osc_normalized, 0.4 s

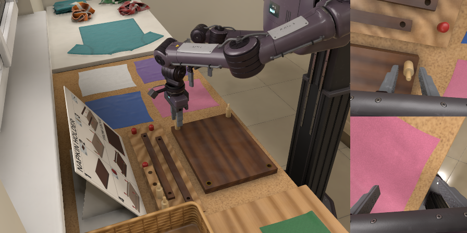R 270 -339 61, 0 0 -100, -90 -43 0, 110. L 468 -83 65, 0 0 -100, 9 -100 0, 38. Base. Camera 763 900 814, -23 -78 -58, -95 32 -5

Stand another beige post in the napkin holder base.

[0.000, 0.000, 0.000, 0.000, 0.000, 0.000, -1.00, 0.003, 0.001, 0.050, 0.000, 0.000, 0.000, 0.31, 0.000, 0.000, 0.000]
